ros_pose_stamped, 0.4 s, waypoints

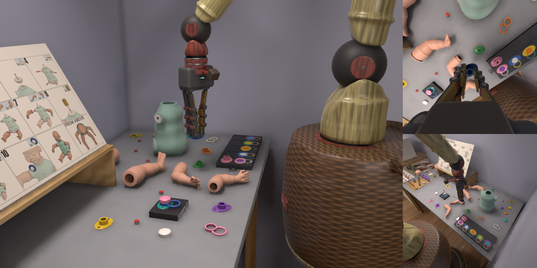R 439 -106 136, 0 1 -100, -81 -58 -1, 18. Base. Camera 460 936 437, -3 -96 -29, -100 4 -1
pose: {position: {x: 0.4390, y: -0.1065, z: 0.1362}, orientation: {x: -0.889, y: 0.457, z: 0.001, w: 0.006}}
gripper: {position: 0.0182}
base: {forward: 0.0000, left: 0.0000, turn_left: 0.000}

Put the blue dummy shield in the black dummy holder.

pose: {position: {x: 0.3726, y: -0.1799, z: 0.1257}, orientation: {x: -0.902, y: 0.432, z: 0.001, w: 0.002}}
gripper: {position: 0.0136}
base: {forward: -0.0001, left: -0.0002, turn_left: 0.000}
